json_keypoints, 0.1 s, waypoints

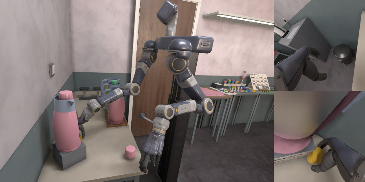R 609 29 58, -1 0 -100, 99 -17 -1, 74, tips 15 3 125, 23 91 125, 6 92 125, -10 40 66, -21 39 60. L 270 418 150, -1 0 -100, -67 -74 1, 67, tips 15 -6 124, 24 -87 125, 7 -87 125, -10 -41 65, -22 -39 59. Base. Camera 490 903 635, -27 -92 -29, -96 26 8
{"right": {"points": [609.7, 28.9, 178.1, 562.9, 37.1, 58.4, 655.2, 21.2, 57.9], "thumb": [15.4, 2.6, 124.7], "index": [23.4, 91.0, 125.2], "middle": [6.2, 91.5, 125.4], "ring": [-9.8, 40.0, 66.5], "little": [-20.9, 38.8, 59.8]}, "left": {"points": [270.3, 417.7, 270.2, 240.5, 385.5, 150.5, 298.6, 449.6, 150.0], "thumb": [15.2, -5.8, 124.2], "index": [23.8, -87.4, 125.3], "middle": [6.8, -87.2, 125.2], "ring": [-9.6, -40.7, 65.5], "little": [-21.6, -38.6, 59.3]}, "base": [0.0, 0.0, 0.000]}

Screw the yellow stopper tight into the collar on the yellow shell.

{"right": {"points": [609.8, 29.0, 172.3, 563.5, 37.3, 52.5, 655.1, 21.4, 52.0], "thumb": [15.3, 4.0, 124.7], "index": [23.4, 88.5, 125.1], "middle": [6.1, 89.6, 125.4], "ring": [-10.0, 40.0, 66.4], "little": [-20.9, 38.5, 60.6]}, "left": {"points": [270.6, 418.4, 270.1, 240.3, 385.8, 150.6, 298.7, 449.6, 149.7], "thumb": [14.4, -6.2, 124.2], "index": [23.7, -88.1, 125.2], "middle": [6.7, -86.6, 125.2], "ring": [-9.7, -40.8, 65.2], "little": [-21.4, -38.7, 58.9]}, "base": [-0.6, 0.1, 0.000]}
